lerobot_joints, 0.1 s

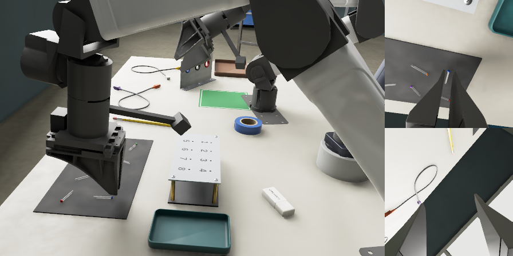R joints -29 -58 154 30 60 25, 280 -306 121, 85 10 -51, 28 74 61, 75. L joints 32 44 65 66 93 21, 426 63 27, 11 -1 -99, 18 98 1, 13. Camera 389 525 350, -15 -89 -43, -99 15 5
{"right_j1.pos": -28.9, "right_j2.pos": -57.6, "right_j3.pos": 154.1, "right_j4.pos": 29.6, "right_j5.pos": 60.2, "right_j6.pos": 24.9, "right_grip.pos": 100, "left_j1.pos": 31.9, "left_j2.pos": 43.8, "left_j3.pos": 64.6, "left_j4.pos": 66.2, "left_j5.pos": 92.9, "left_j6.pos": 21.3, "left_grip.pos": 17}

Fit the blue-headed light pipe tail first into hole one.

{"right_j1.pos": -28.9, "right_j2.pos": -57.6, "right_j3.pos": 154.1, "right_j4.pos": 29.6, "right_j5.pos": 60.2, "right_j6.pos": 24.9, "right_grip.pos": 100, "left_j1.pos": 31.7, "left_j2.pos": 45.0, "left_j3.pos": 64.2, "left_j4.pos": 65.6, "left_j5.pos": 92.9, "left_j6.pos": 21.3, "left_grip.pos": 17}
